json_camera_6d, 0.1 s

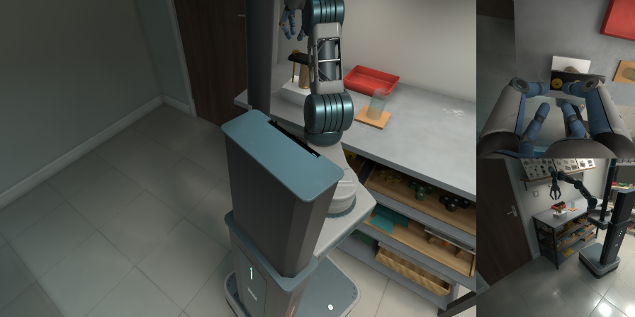R 226 -483 1035, 5 69 72, 27 69 -67, 39, tips 0 -29 157, 29 0 157, 0 29 157, -29 0 157. Base. Camera 1564, -5 -69 -73
{"arm": {"position": [0.226, -0.483, 1.035], "rotation": [0.962, -0.229, 0.147, 0.266, 0.689, -0.674], "gripper": 0.039, "thumb": [0.000, -0.029, 0.157], "index": [0.029, 0.000, 0.157], "middle": [0.000, 0.029, 0.157], "ring": [-0.029, 0.000, 0.157]}, "base": [0.000, 0.000, 0.000]}

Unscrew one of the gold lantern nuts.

{"arm": {"position": [0.228, -0.478, 1.043], "rotation": [0.975, -0.192, 0.111, 0.216, 0.700, -0.681], "gripper": 0.033, "thumb": [0.000, -0.025, 0.156], "index": [0.023, 0.000, 0.155], "middle": [0.000, 0.023, 0.155], "ring": [-0.023, 0.000, 0.155]}, "base": [0.000, 0.000, 0.000]}
